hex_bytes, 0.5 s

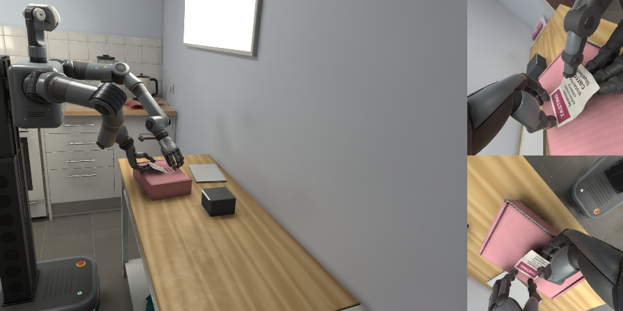R -335 564 1455, 81 33 48, -28 94 -17, 15, tips 17 32 123, 25 64 125, 6 63 125, -14 63 121. L -243 582 1508, 28 95 13, -62 8 78, 34, tips 19 -21 124, 26 -72 125, 6 -72 124, -15 -72 121. Base. Camera 1478, 3 32 95, 100 -9 0

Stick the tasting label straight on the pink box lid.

8038406E86C18097F0D5F8008008008017F07FF8008008008008008008047FB7FF800800800A467EF7F87FF800800800800800800800800800800800800
